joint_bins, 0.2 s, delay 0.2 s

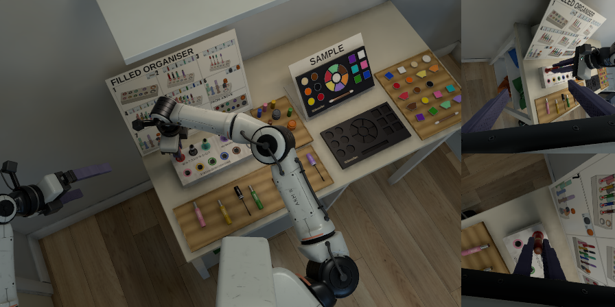R joints 107 17 -128 56 -57 74 161, 604 -188 100, 1 0 -100, 74 -67 0, 18. L joints 93 29 -75 62 116 -78 24, 606 65 263, 9 -67 -74, -21 -74 64, 128. Torso joints 331. Base. Camera 105 -12 1284, 30 -23 -92, -62 -78 -1

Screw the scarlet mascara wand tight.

131 128 128 130 127 128 132 66 128 129 128 129 128 128 129 255 128 128 128 128
